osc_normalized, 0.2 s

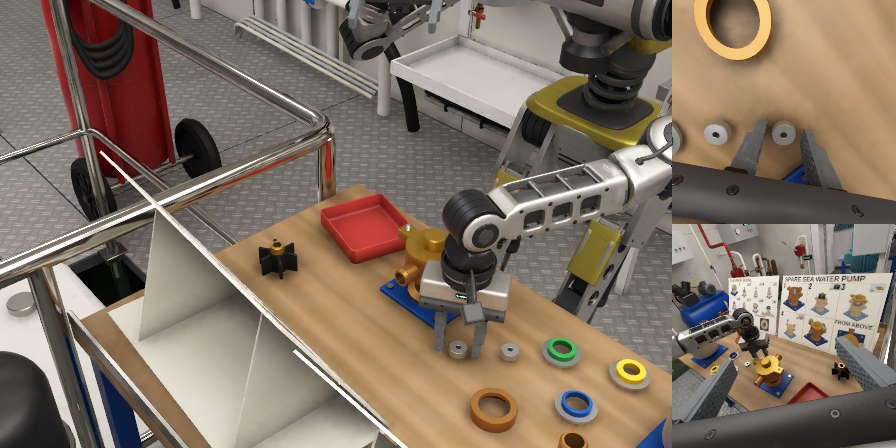R 423 -97 339, 73 61 -29, 64 -77 -1, 110. L 590 238 21, 0 0 -100, 56 -83 0, 39. Base. Camera 1190 721 777, -50 -63 -59, -78 63 -1

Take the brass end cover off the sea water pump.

[0.000, 0.000, 0.000, 0.000, 0.000, 0.000, -1.00, -0.005, -0.004, 0.145, 0.006, -0.097, -0.100, 0.30, 0.000, 0.000, 0.000]
